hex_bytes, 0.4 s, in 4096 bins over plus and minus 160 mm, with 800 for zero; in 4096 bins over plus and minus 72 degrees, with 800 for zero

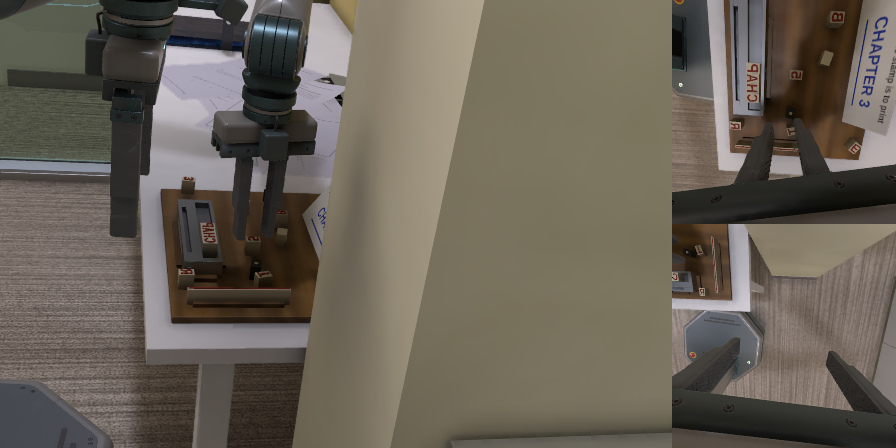R -151 414 826, 0 100 0, 10 0 -100, 128. L -34 590 1113, -1 100 0, 92 1 40, 30. Camera 686, 6 45 89, 99 -13 0

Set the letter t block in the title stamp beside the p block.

7FF80080080080080000071B8498CE8018037C6C46
